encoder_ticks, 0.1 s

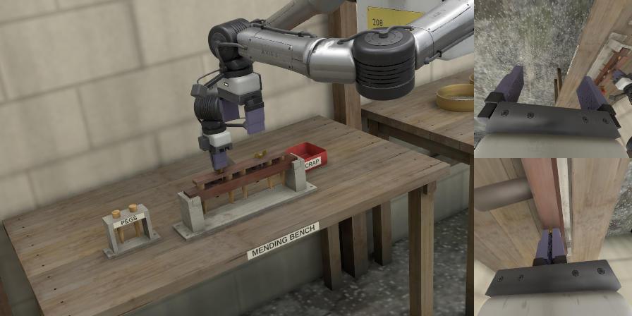R joints 29 60 -57 100 58 -73 -144, 419 -383 177, 0 0 -100, 0 100 0, 4. L joints 80 15 -81 90 81 -96 73, 527 -1 437, 0 0 -100, 0 -100 0, 94. Torso joints 580. Base. Camera 1082 1049 862, -41 -82 -39, -86 49 -13
2373,2725,1401,3185,2713,1214,412,4,2961,2218,1125,3068,2964,954,2883,94,580,0,0,2048

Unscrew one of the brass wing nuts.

2373,2725,1401,3184,2712,1214,413,10,2961,2218,1125,3068,2964,954,2883,94,580,0,0,2048
